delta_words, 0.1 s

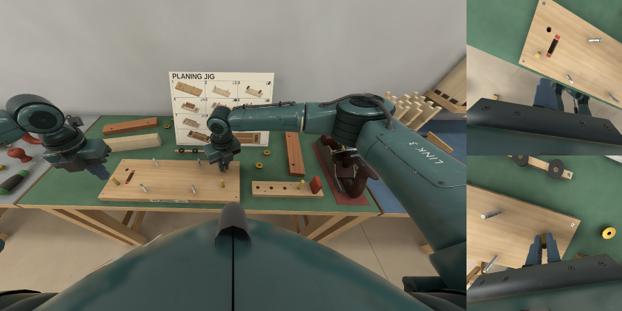R -36 460 347, -1 100 2, 88 0 48, 11. L -380 380 258, -1 100 0, 98 1 18, 0. Base. Head 0 49. Camera 512, 0 75 66, 100 0 0

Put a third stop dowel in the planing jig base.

R right 1 up 3 open 17 L right 0 B500500500
